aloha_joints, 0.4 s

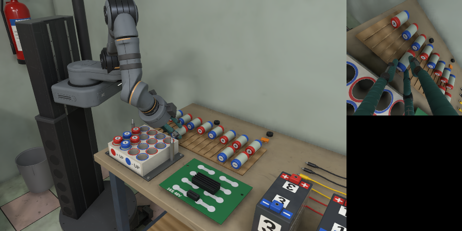R joints -3 51 41 121 31 60 -85, 499 -46 34, 22 61 -76, 25 72 65, 38. Torso joints 751. Base. Camera 816 -867 563, -33 82 -46, 93 37 0
[-0.057, 0.885, 0.707, 2.107, 0.540, 1.054, -1.483, 0.29, 0.751, 0.000, 0.000, 0.000]

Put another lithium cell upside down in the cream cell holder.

[-0.032, 0.757, 0.394, 2.035, 0.206, 1.189, -1.039, 0.22, 0.751, 0.000, 0.000, 0.000]
